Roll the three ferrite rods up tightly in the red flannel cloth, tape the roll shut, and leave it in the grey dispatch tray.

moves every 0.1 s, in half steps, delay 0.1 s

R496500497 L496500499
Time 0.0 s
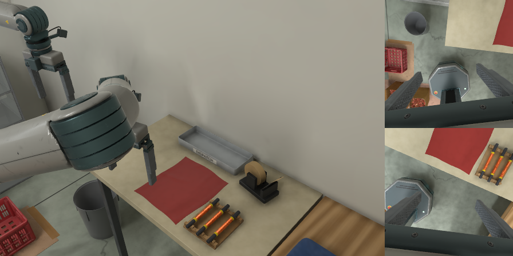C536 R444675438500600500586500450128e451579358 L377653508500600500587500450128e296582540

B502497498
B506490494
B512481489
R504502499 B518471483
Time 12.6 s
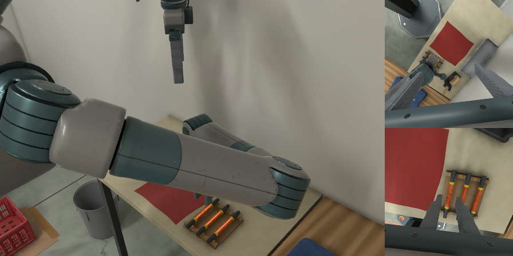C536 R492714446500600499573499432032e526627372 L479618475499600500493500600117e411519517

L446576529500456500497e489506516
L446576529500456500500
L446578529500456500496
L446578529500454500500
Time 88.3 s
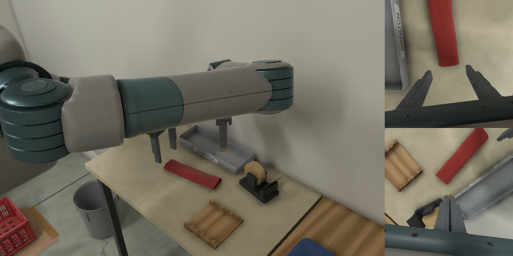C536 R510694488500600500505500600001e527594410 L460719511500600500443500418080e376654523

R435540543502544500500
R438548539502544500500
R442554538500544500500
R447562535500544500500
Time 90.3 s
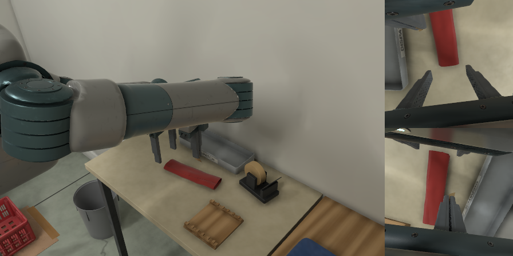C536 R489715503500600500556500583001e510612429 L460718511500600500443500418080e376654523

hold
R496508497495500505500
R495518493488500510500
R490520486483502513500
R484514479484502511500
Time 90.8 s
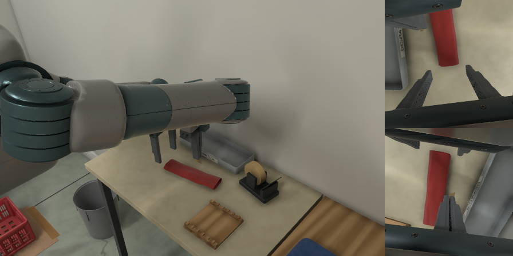C536 R488717502496600495556506582001e509613430 L460718511500600500443500418080e376654523

R480506474
R481504472495500503500
R483506472498500502500
R482508474
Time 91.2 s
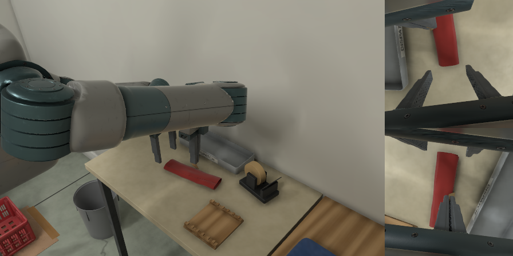C536 R485719498492599490556513582001e507616430 L460718511500600500443500418080e376654523

R484512477
R484514479
R486518479
R487520481e496512497
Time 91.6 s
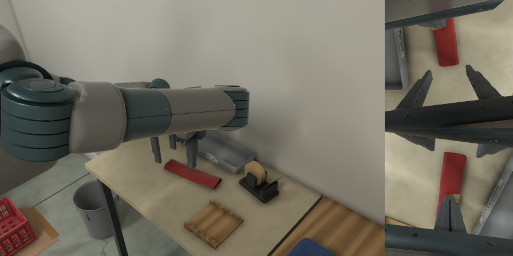C536 R483721495492599489556514581001e508617428 L460719511500600500443500418080e376654523

R491522484e494512501
R492522488e494510499
R496516491
R497510493500500500510
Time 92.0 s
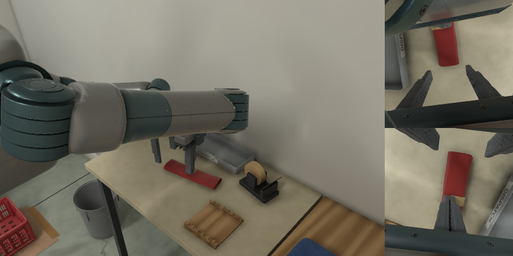C536 R481726492492599489556514581001e508619427 L460719511500600500443500418080e376654523

R497502493500500500507
R494502491500500500505
R492502488
R492500486500500500523
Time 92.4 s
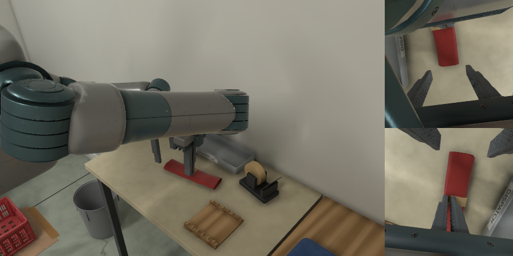C536 R481726492492599489557513581016e508619427 L460718511500600500443500418080e376654523

R491500484
R489500482500500500514
R488500479
R489500482
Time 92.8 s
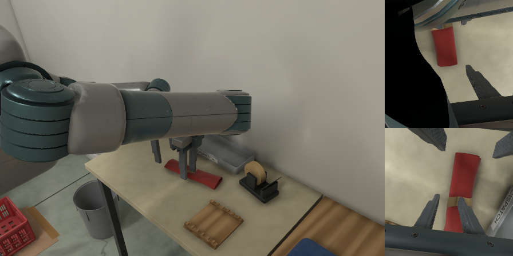C536 R479725490492599490557513581044e510619426 L460719511500600500443500418080e376654523

R497500495
R508500510
R516502521
R518502526
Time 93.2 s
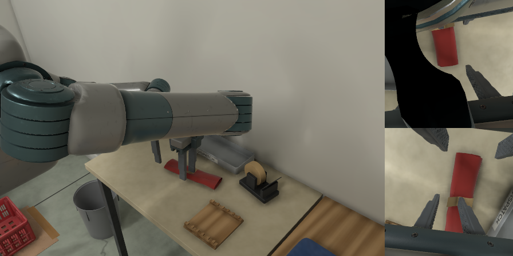C536 R479725490492599490557513581044e510619425 L460718511500600500443500418080e376654523

R520500526
R518498524
R510490512
R497480495500500500500
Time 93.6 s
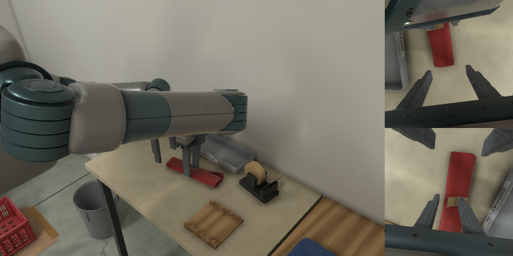C536 R483726494492599489556513581044e507620428 L460718511500600500443500418080e376654523

R483480481
R479488470e514490488
R479504470
R484514475
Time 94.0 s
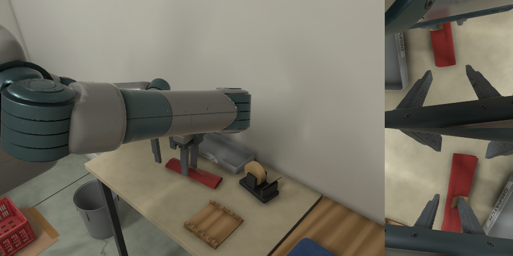C536 R480723491492599489557513581044e510618426 L460718511500600500443500418080e376654523

R492516488
R500506498
R506482503
R513464498500500500518 L502498498
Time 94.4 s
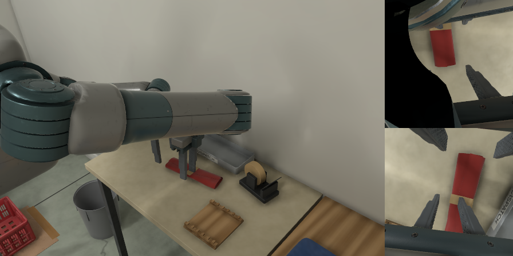C536 R480725490492599489557513581044e510619426 L460718511500600500443500418080e376654523

R542460492505500497500 L512500500
R575470481509500494534 L522504502498500500500
R599486472514500490500 L528506501
R605496469514500490500e544482439 L528506501
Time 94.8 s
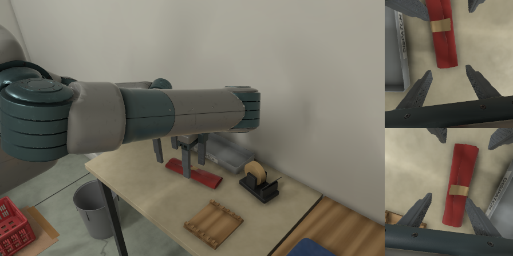C536 R488720488495600492557509582079e514615422 L462719511500600500443500418080e377654523

R595500473512500490500e534486447 L518504499
R573500479509500494500e523492462 L508500499
R541500487507500495500e515494476
R520498493e506498491
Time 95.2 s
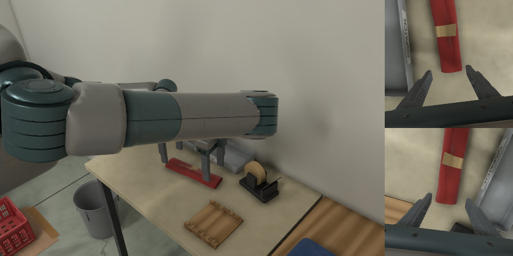C536 R503720484499600499557501582079e521612412 L465720512500600499443499418080e380653522

L498498500
hold
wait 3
R496498499
L498498498
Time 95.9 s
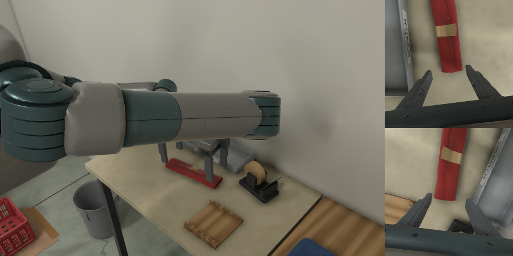C536 R505720484500600501557499582079e522612411 L465720512500600499443499418080e380653522

hold
hold
R476496518500500500460 L490496498
R454494538500500500460 L480496500
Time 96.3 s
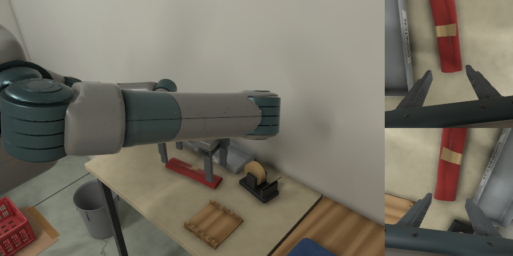C536 R505720484500600501557499582079e522612411 L465720512500600499443499418080e380653522

R433494557498500500460 L473494503
R426498561498500500460 L471496505
R422506559 L479496502
R427516552e448520563
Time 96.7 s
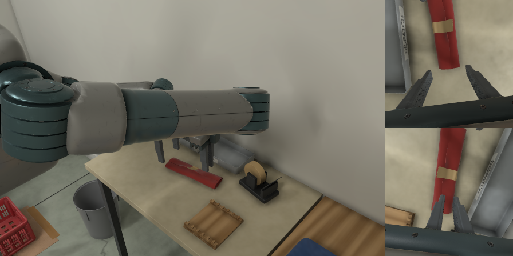C536 R496719492500600500557500582004e517613419 L462719512500600499443500418080e377654523

R446528537
R466536518
R482530499
R486518485
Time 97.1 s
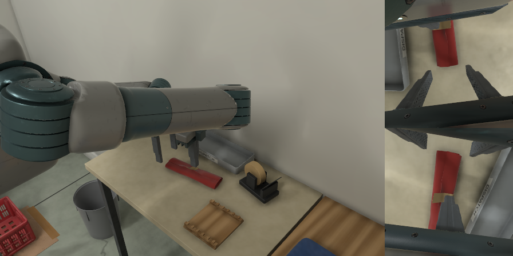C536 R485724500500600499557501582000e509617428 L460719512500600499443499418080e376654523

R486504479
R484500477 L498498498
R484500477
R486502479
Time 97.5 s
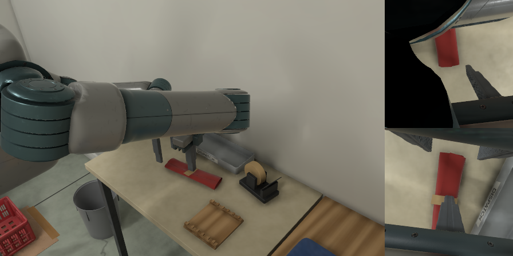C536 R483726497500600500557500582000e509619426 L460719512500600499443499418080e376654523

R487502481
R489504484
R492504486
hold
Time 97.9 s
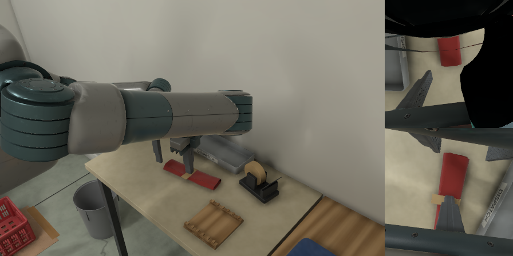C536 R481726494500600500557500582000e510619425 L460719512500600499443499418080e376654523

hold
hold
R502504500
R505504505
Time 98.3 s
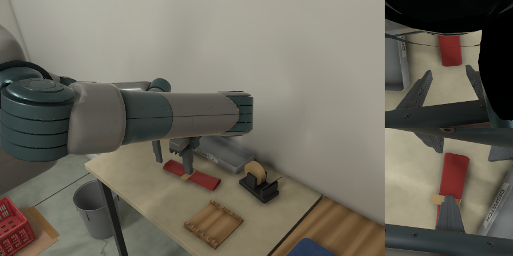C536 R480726494500600500557500582000e510619424 L460719512500600499443499418080e376654523

R512504514
R516504521
R520504526
R520504526
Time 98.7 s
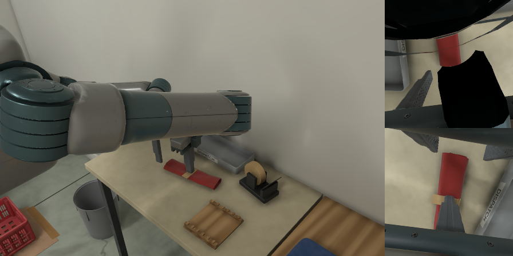C536 R482726496500600500557500582000e509619426 L460719512500600499443499418080e376654523

R520504526
R518502524
R513502517
hold
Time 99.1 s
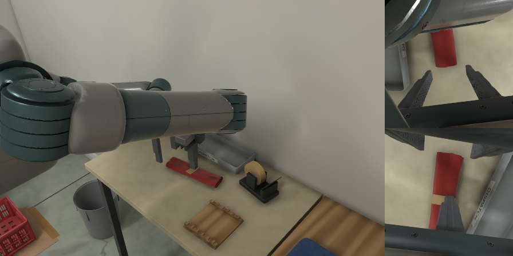C536 R486727501500600500557501582000e506620429 L460719512500600499443499418080e376654523

hold
hold
R500502498
R500500498
R495494493e502492502
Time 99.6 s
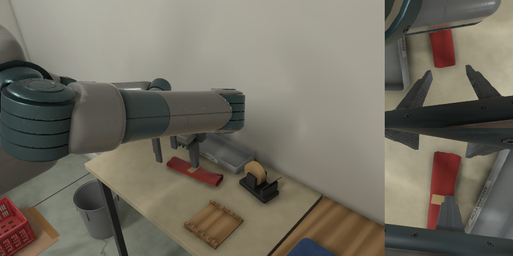C536 R486727502500600500557500582000e506620429 L460719512500600499443499418080e376654523

R491486484
R484486475
R479490470
R477500469
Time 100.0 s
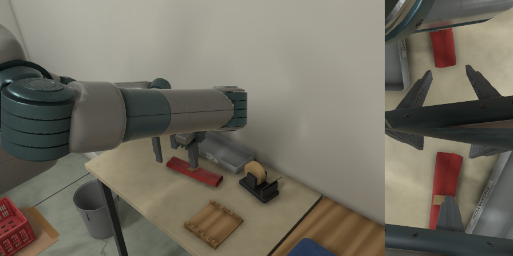C536 R485725500500600500557500582000e508618428 L460719512500600499443499418080e376654523

R481506472
R488510479
R492510488
R499508496
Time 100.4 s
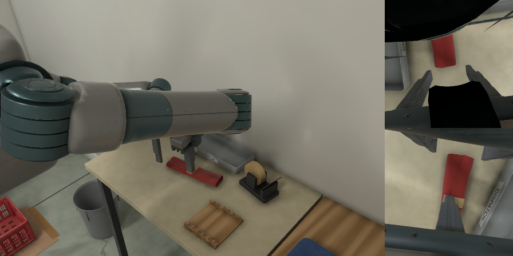C536 R482726495500600500557500582000e510618426 L460719512500600499443499418080e376654523

R500502498
R502484498
R509466494500498500523
R536458480
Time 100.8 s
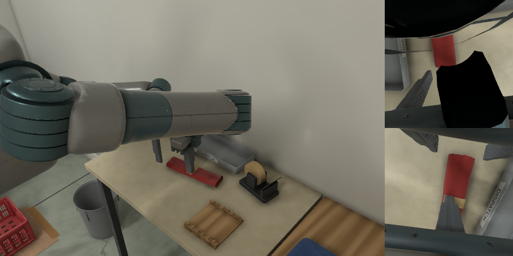C536 R482726495500600500557500582000e510619425 L460719512500600499443499418080e376654523

R566464463500500500540 L503498496500498498496
R589480449500500500540e546474448 L518498493
R595490448500500502524 L532502490502498500500
R586496455 L532500492502500500500
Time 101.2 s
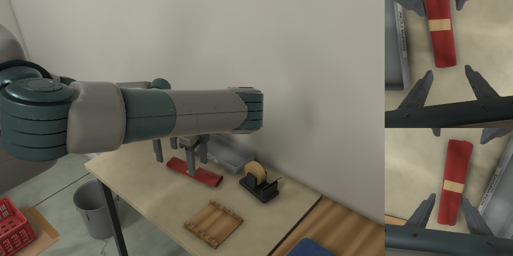C536 R491720491500600500557500582063e516614419 L461719512501600499444500417076e376654523

R568498464
R539498477
hold
hold
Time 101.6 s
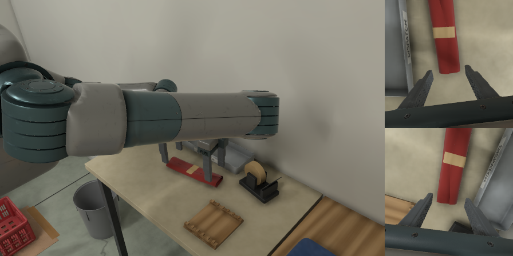C536 R504720484499600500556501583076e522612411 L465720511500600500444500417076e380654522

R498498498
hold
hold
hold
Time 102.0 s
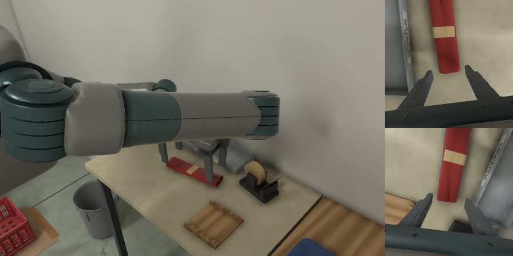C536 R505720484499600500556501583076e522612411 L465720511500600500444500417076e380654522

R501522492500502498497 L494524501500502500500
R505544487500504498500 L489546502500504500500
R503558484500504498500 L489560502
R501550492500502498482 L496552501500502500480
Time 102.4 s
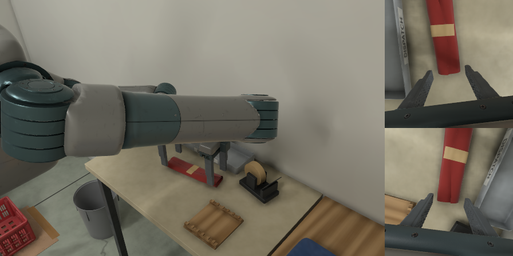C536 R505726482500600500558500582073e521616410 L464726512500600500442500418076e379655521

R498532498 L500532498
R498514502500500500490 L500514498500500500473
R496502501500500500490 L501502496
R496500501500500500490 L501500496500500500490
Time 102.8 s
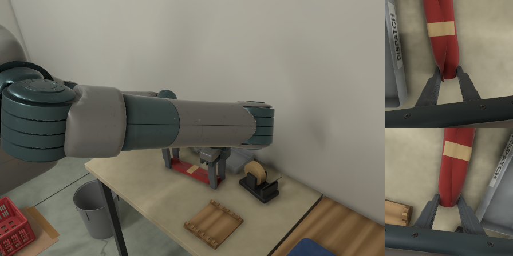C536 R505730483500600500558500581045e519618411 L464730512500600500442500419038e380656519

R496500501500500500490 L503500496502500500490
R496498501500500500490 L503498496502500500490
R496498501500500500490 L503498496500500500490
R496498501500500500490 L503498496500500500490
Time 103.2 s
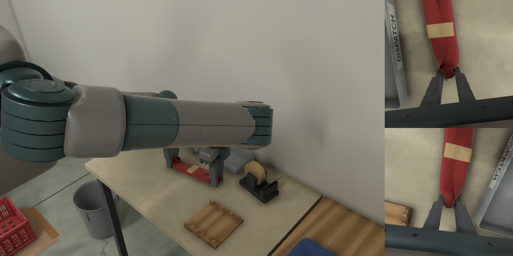C536 R505730483500600500558500581025e519619412 L465730511500600500442500419019e380656519

R496496501500500500490 L500496498500500500491
R496494501500500500492 L500494498500500500491
R496482501502500500492 L500482498500500498494
R496468499502500500495e510476502 L500468498500500498495
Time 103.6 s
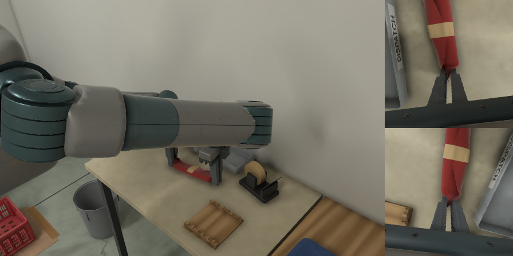C536 R505730483501600499558500581009e519619412 L465730511499600500442500419007e381656519

R498450502502500500495e514468499 L502450498
R499438504502502498500e516460501 L504438501
R509432518505504497500e514462503 L516432515503502496500
R524434535507508493500 L527434531505506495500
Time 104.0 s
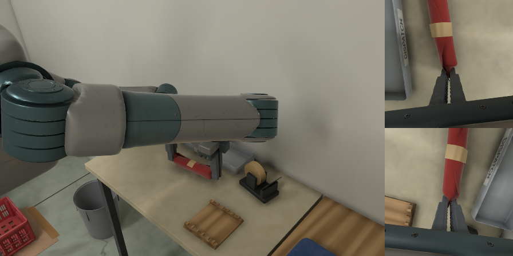C536 R505722483501600500559499581006e521614411 L465722512500600501442501419006e381655521

R539450554510512490500 L543450551506508491500
R550468568512512490500 L555468563508510489500
R555482575514512488500 L560484570510512490500
R557488578514512488500 L564490573510512490500
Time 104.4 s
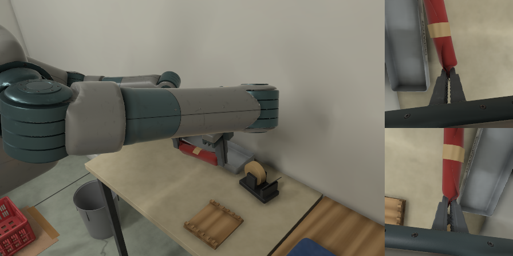C536 R512715493507600505563492577006e522609413 L472715521504600505438506421006e384650524

R554494573514512488500 L563490575510512488500
R551500566514512490500 L562490572510510488500
R543510555512510492500e469518537 L558494570512510488500
R533514543511508494500e472520531 L555500563512510490500
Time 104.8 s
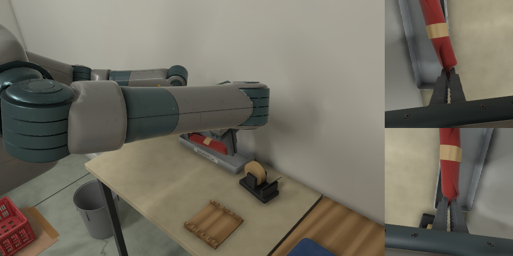C536 R522715505513598512568482571006e518611419 L483715534510599510434514426006e390645526

R520512526e480514523 L547508552510508492500
L537514539508508491500
L522512522
R498494502502500498500 L510504510
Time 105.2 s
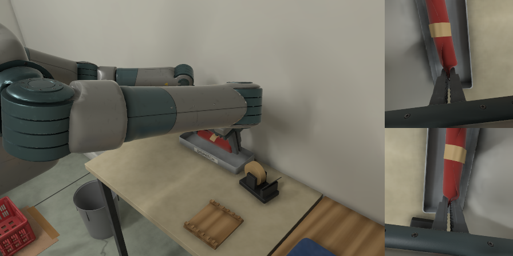C536 R525718509515598515569479569006e515612423 L491717543514598515431521431006e396642525

hold
hold
hold
R492512497 L497512493
